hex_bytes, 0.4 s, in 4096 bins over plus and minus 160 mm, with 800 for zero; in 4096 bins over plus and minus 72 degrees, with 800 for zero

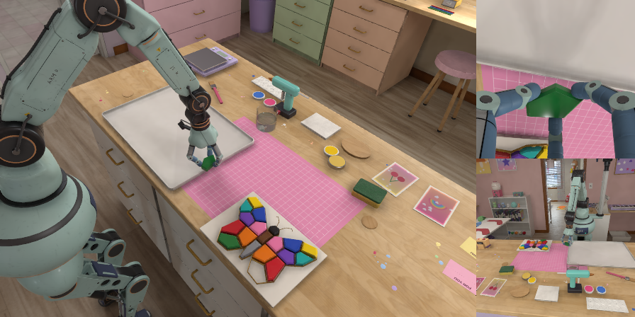R -81 826 805, 12 99 -2, 91 -10 41, 42, tips 0 -28 146, 25 15 146, -25 14 146. Base. Camera 891, 2 71 70, 100 -2 0

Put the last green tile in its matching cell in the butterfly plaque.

2807A78737C180D6A6CF8800800800800800800800800800800800800
